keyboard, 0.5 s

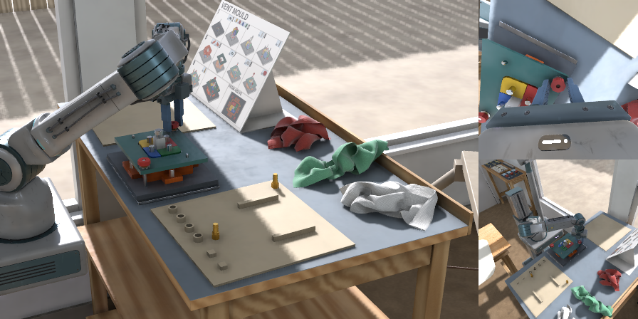R -168 737 1767, 0 100 -1, 57 0 82, 35. Base. Camera 1674, 0 43 90, 100 0 0

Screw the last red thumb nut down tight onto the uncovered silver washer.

> w1 q54
